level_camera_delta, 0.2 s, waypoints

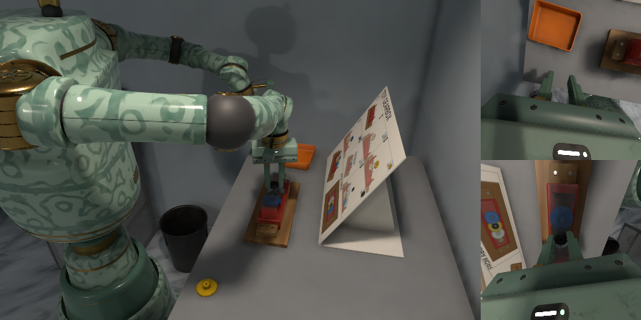R 60 526 761, 0 100 -1, -100 0 -1, 23. L 33 492 1019, 33 94 4, -29 14 -95, 28. Base. Camera 623, -3 51 86, 100 6 0

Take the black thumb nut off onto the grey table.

R500500500500445501477 L500500500 B500500500
